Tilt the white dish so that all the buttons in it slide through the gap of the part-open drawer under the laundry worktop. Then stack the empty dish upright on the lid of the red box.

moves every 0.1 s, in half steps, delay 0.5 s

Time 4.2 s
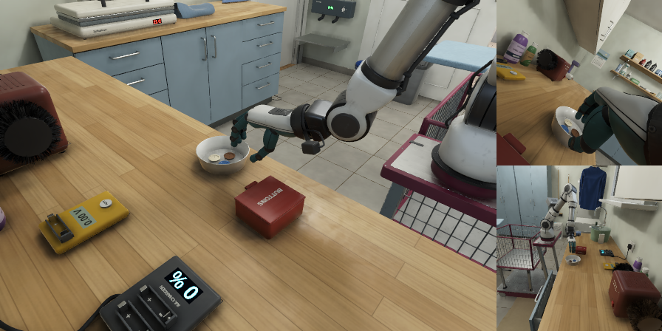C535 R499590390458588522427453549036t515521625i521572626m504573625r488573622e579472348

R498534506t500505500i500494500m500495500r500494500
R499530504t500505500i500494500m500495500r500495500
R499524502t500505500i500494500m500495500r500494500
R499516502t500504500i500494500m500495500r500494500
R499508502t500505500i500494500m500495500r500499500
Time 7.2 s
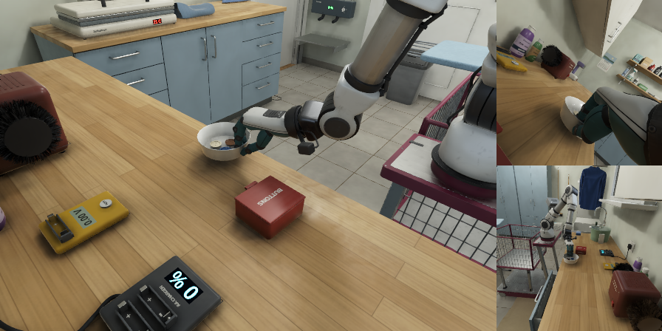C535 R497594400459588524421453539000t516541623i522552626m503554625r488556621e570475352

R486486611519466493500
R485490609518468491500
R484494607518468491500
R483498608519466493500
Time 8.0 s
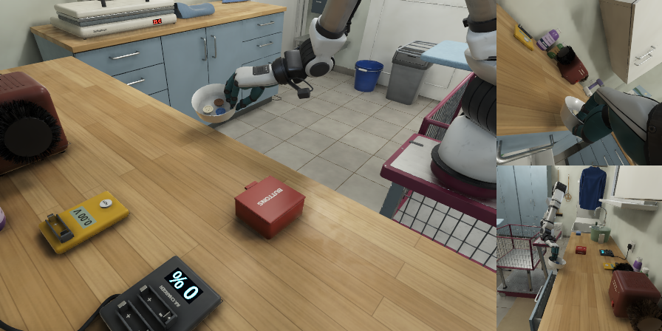C535 R492587443458586528409461484000t516541623i522552626m503554625r487556621e561474388

R481514567519470493500
R484512554515474494500
R487510541511480496500
R493504521507490498500
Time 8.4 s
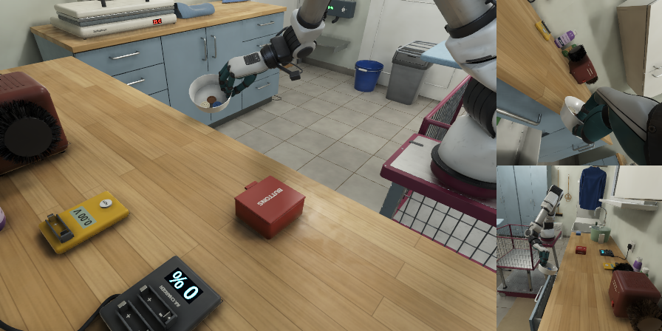C535 R486589468456585530416473453000t516541623i522552626m503554625r487556621e550486406

hold
hold
Rt504536479r500496498
hold
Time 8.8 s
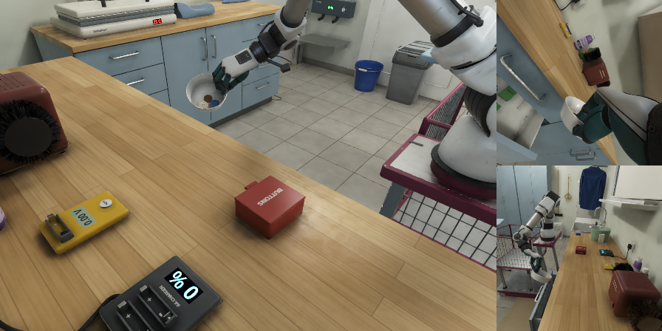C535 R482593480455584531425484435000t516541623i521552626m503554625r488556621e546493413

hold
R501494498
hold
hold
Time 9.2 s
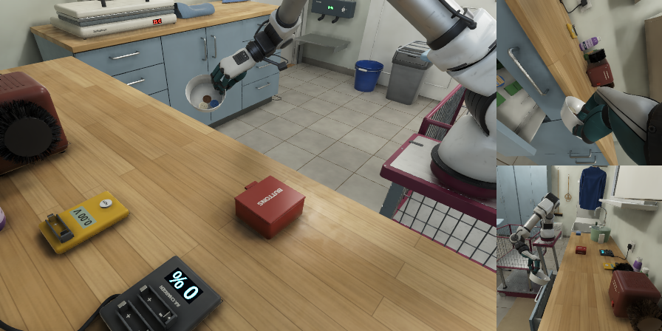C535 R481594483455583532428487432000t516541623i521552626m503554625r488556621e544495415

hold
R499504504508496499500
R494512508518494500500
R488522511527492499500
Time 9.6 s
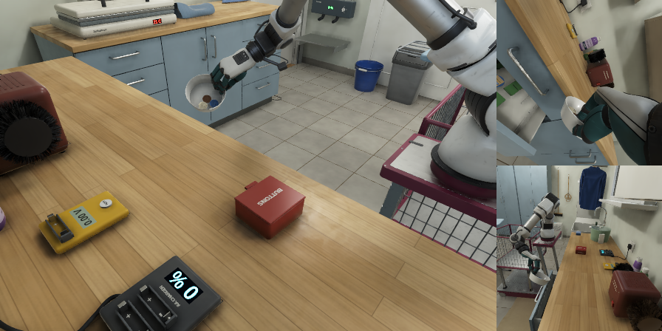C535 R481594483455583532428487432000t516541623i521552626m503553625r487555621e544495415

R486526514531492497500
R483532514534492497500
R482534516534490497500
R480538517535490495500t503536479e465546479
R480538515534492497500
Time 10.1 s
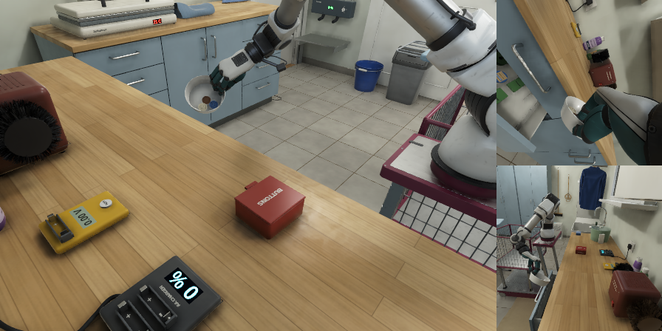C535 R480595484454581536430492429000t516541623i521552626m503553625r487555621e543497414

R481538510534492497500
R483538512535492498500
R484536507536492501500
R487532500534496502500
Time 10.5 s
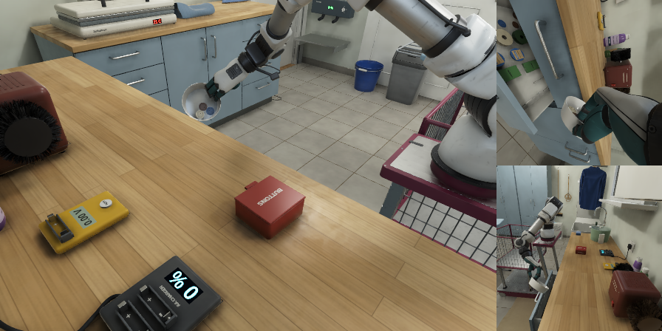C535 R475604488453570553436514425000t516541623i521552626m503553625r487555621e536505410

R494526492535498505500
R496520486536500507500
R502510478538500508500
R506500474536500509500
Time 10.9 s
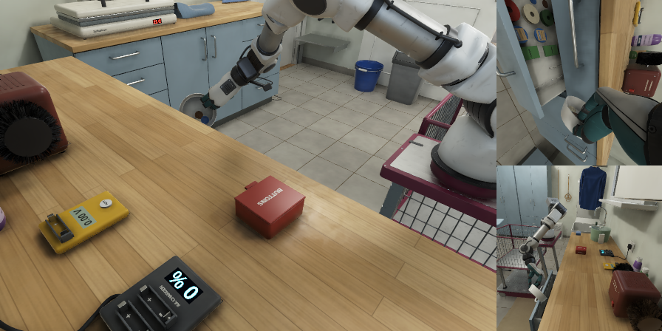C535 R471611491451558565441532426000t515541623i521552626m503553625r487555621e531512406

R508496478535502508500
R507500479535502508500
R505500481536500509500
R507502485535500508500t503535480m502488493
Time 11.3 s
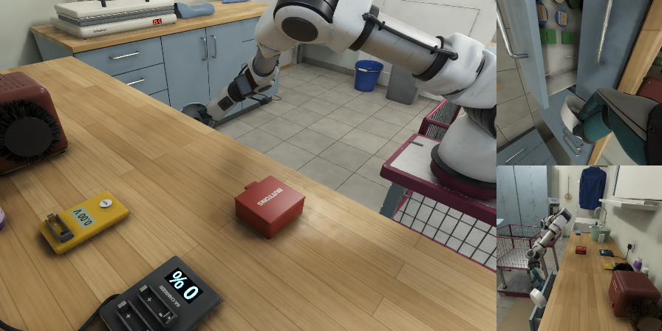C535 R468617491448539576441549435000t515541623i521552626m503553625r487555621e526521397

R506502487530500507500
R505500491523500506500
R504500495515500504500m499490494
hold
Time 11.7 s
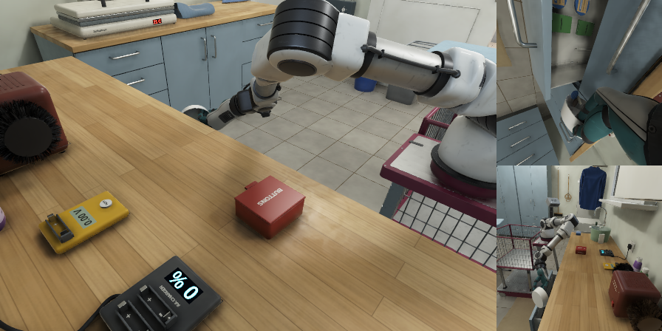C535 R469617486447515584438561450000t515541623i521552626m503553625r487555621e523532381

R501496498
hold
Rm502489494r501496498
hold
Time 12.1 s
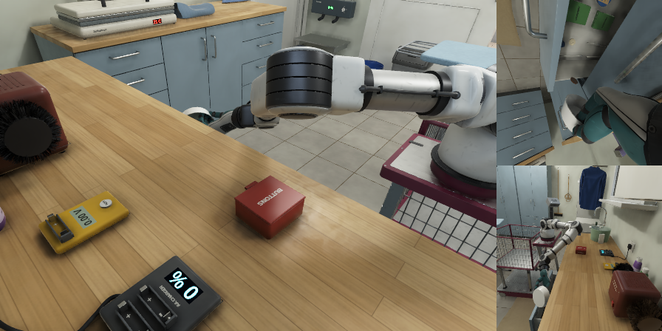C535 R469617483447492584435567465000t515541623i521552626m506553625r487555621e521548369

hold
R503496503
hold
hold
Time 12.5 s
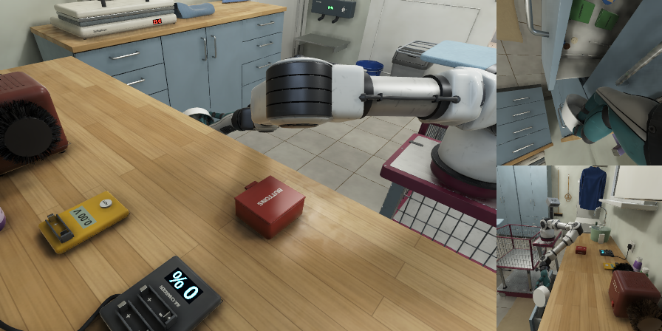C535 R469617483447491584435567466000t515541623i521552626m503553624r487555621e521549368

hold
R511480499490498497500
R521462499481496492500
R530442499473496488500
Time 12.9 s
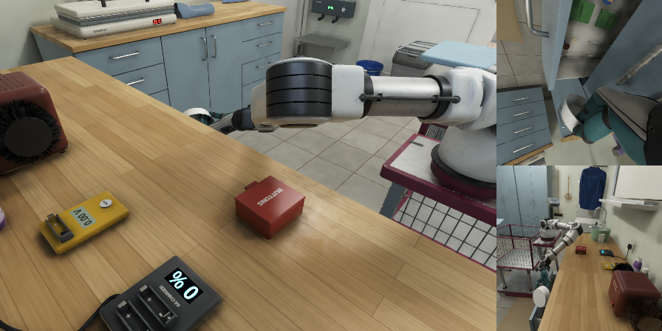C535 R469617483447491584435567466000t515541623i521552626m505553624r488555620e521549368

R537432497469494484500
R542426490466494485500e538366542
R545420483464494483500e552364541
R547418474463492482500e563368534
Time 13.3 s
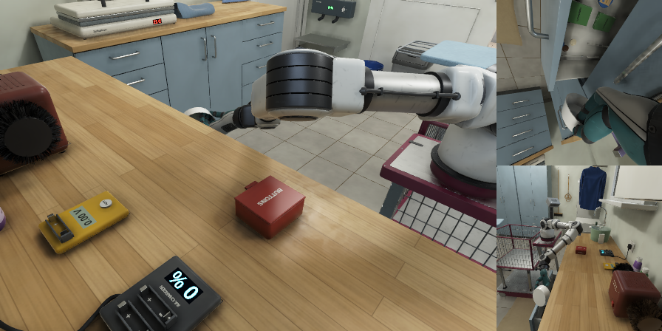C535 R471616483446496584436567462000t515541623i521551626m505553624r488555620e521546369

R550416468463492482500
R546420457466494482500
R543426445466494482500
R539434431463492482500e569422498
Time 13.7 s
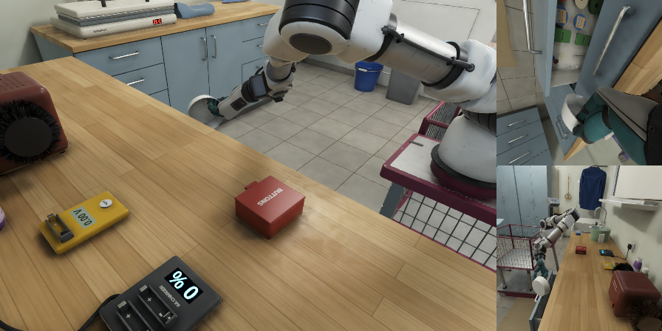C535 R478603481443521580446563445000t515541623i521551626m505553624r488555620e527520377

R536440426463494482500
R533446416463494482500
R530454411464492483500
R529462402466492482500e543468479
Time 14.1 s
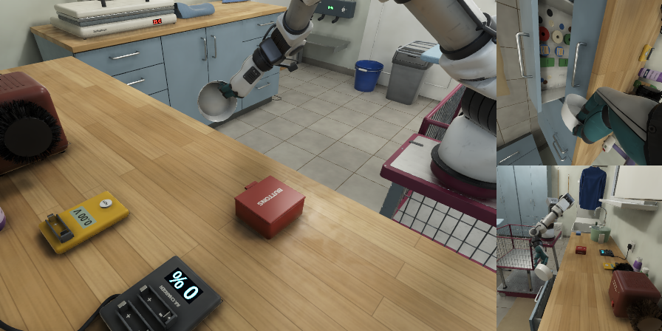C535 R489586471444550566458552425000t515541623i521551626m505553624r488555620e546488382

R526468400466494482500
R525476398463494482500
R526480397463494482500
R524488395463492482500
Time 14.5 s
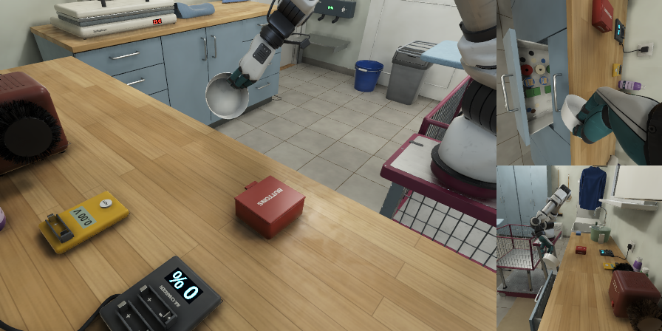C535 R495577455449570550467537413000t515541623i521551626m505553624r488555620e556478380

R523492394464492483500
R523498397464492483500e503500487
R524504395464492483500
R524510395463494482500
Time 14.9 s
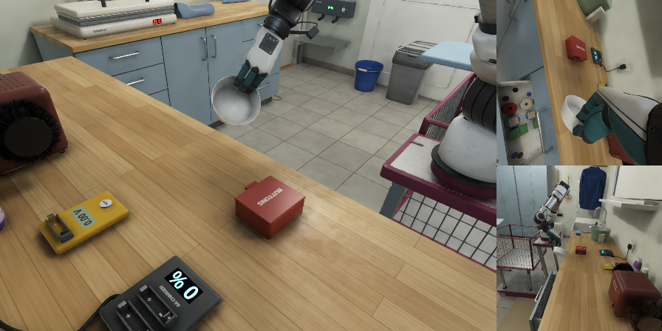C535 R501573433457586528475518405000t515541623i521551626m505553624r488555620e566471376

R526514400463494482500
R524520405464492483500
R522522411464492483500t504535480m500490495r500496498
R521524419466494485500
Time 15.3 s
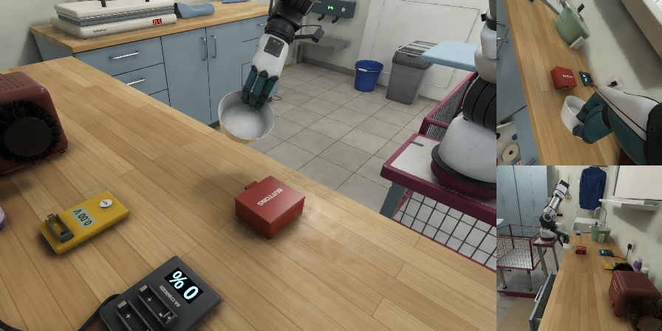C535 R506573409468595502481496402000t515541623i521552626m505553624r488555620e570469374

R520524426470494486500e458534488
R519520443479496491500
R514516455485498493500
R509506476
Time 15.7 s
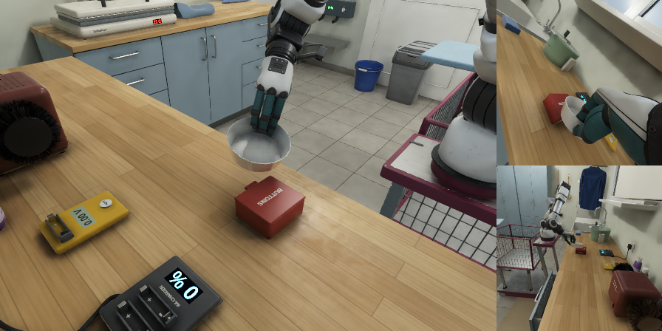C535 R512577388481595477484474405000t515541623i521552626m505553624r488555620e567471372

R505500491
hold
hold
R503506500498500499500
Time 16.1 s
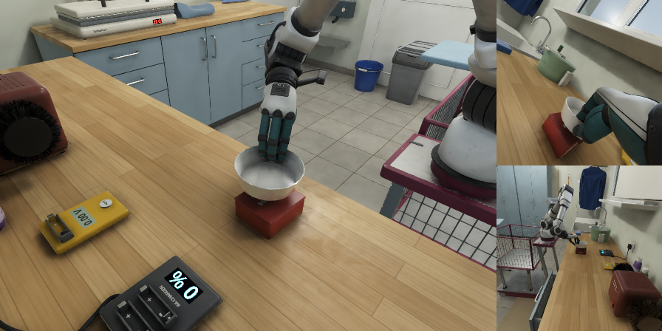C535 R516582373491591459484458410000t515541623i521552626m504553625r487555620e560476370

R501516498497500497500
R501520498498500496500
R503516500
R503512500
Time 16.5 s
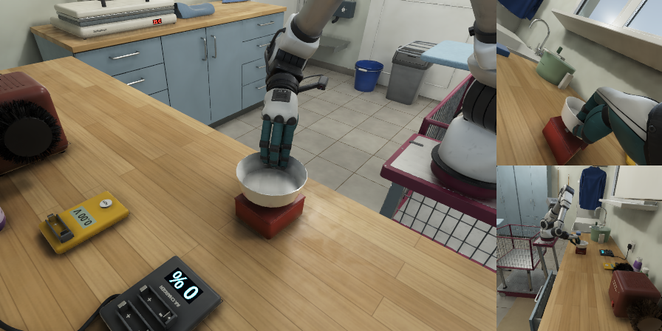C535 R516583370492590457484457411000t515541623i521552626m504553625r487555620e559477369

R502508501
hold
hold
hold
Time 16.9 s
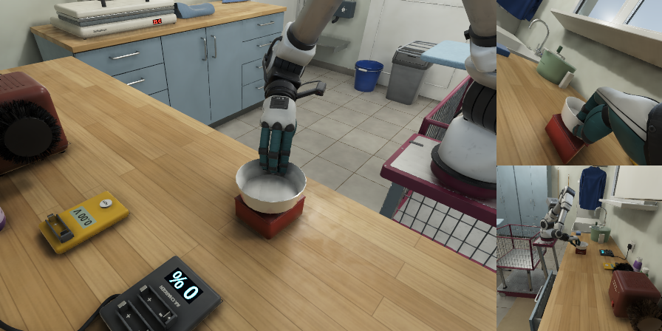C535 R516587370495590457483456412000t515541623i521552626m504553625r487555620e556480369

hold
Rt504535481i497472485r500497499
R504496498
hold
hold
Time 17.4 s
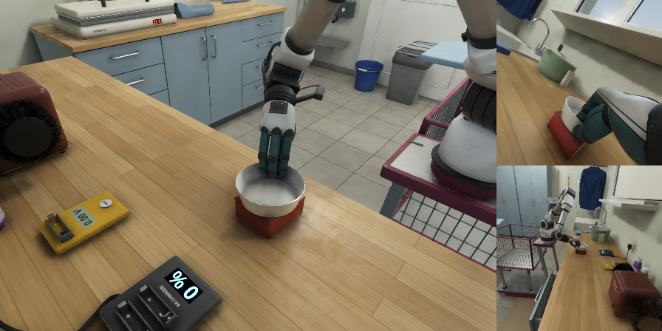C535 R516589370495590457483456412000t515541623i521552626m504553625r487555620e554481369

hold
Rt501519492i498485494m501495498r500498499
R503494500t500500499i500499500m500499500r501500500
R503492500t500498500i500502500m500502500r500502500
Rt500496500i501506501m499504500r500505500
R502494501t500491500i500513500m500511500r499510500
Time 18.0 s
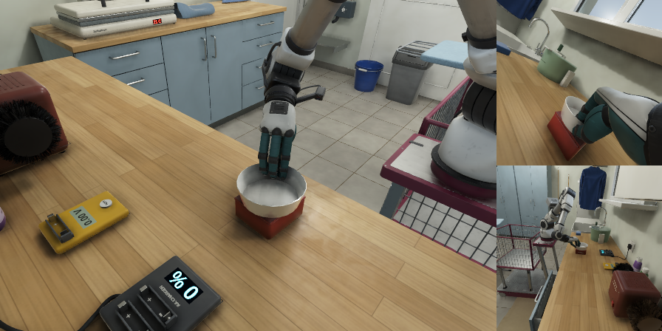C535 R516589370495590457483456412000t516541624i521551626m504553625r487555620e555481369

R502492501t500476500i500523499m500521500r500520501
R503488503t500473500i500524498m500525500r500524502
R505480504t500481500i500520499m500519500r501515501
R505464509i500510500r500509500
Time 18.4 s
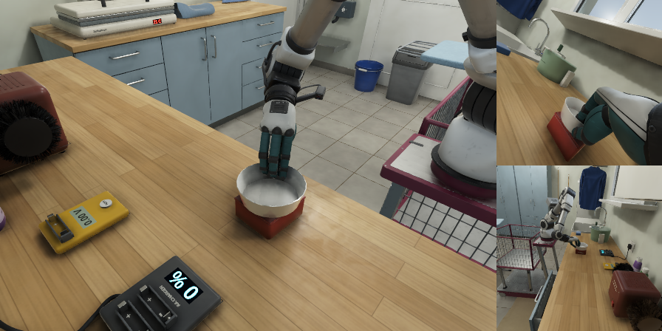C535 R516589370495590457483456412003t515537624i521554626m504555625r487557620e555481369

R506448515r500504500
R506436524r500503500e536470509
R509430533
R513436544
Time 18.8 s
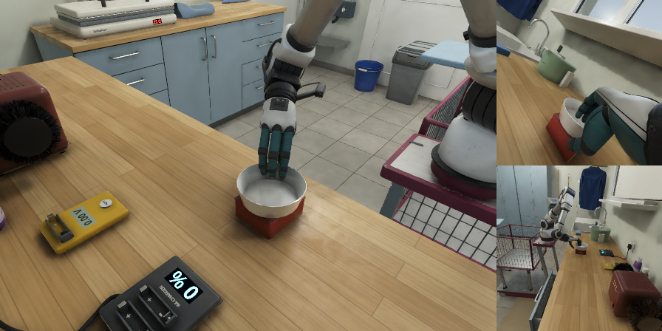C535 R516587370495590456483456412049t515514624i521578625m503578625r487579622e556480369

R513444553
R511458546
R509472536
R507486519
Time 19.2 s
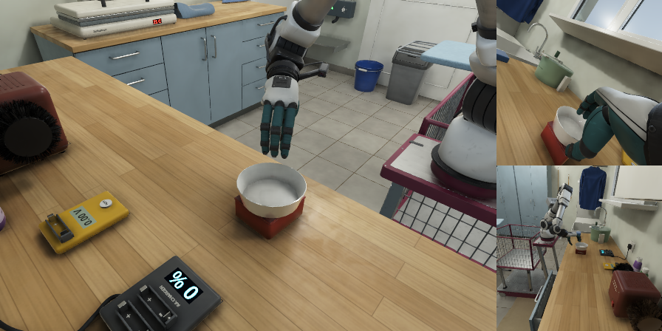C535 R517576374494590457483456412060t515509624i521584626m503584625r487585622e562474371

hold
R503496500
hold
hold
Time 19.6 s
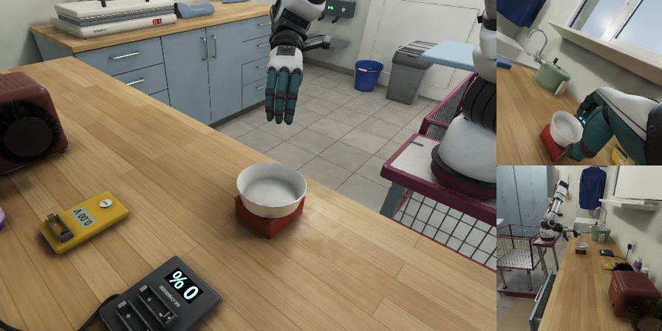C535 R519566384494590457483456412060t515509624i521584626m503584625r487585622e568469376

hold
hold
hold
hold
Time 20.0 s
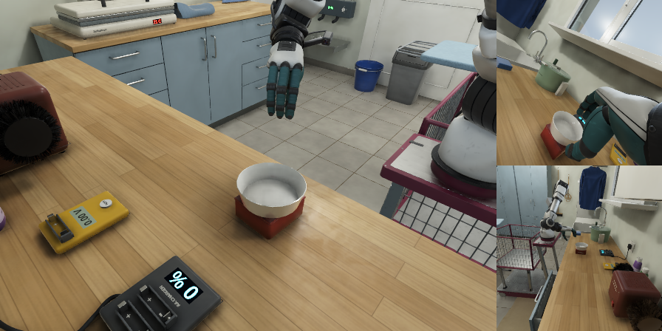C535 R519565386495590456483456412060t515509624i521584626m503584625r487585622e569469378

hold
hold
hold
hold
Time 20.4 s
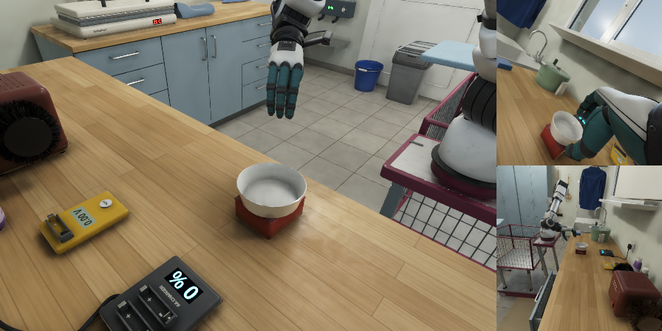C535 R519565386494590456483456412060t515509624i521584626m503584625r487585622e569469378

done
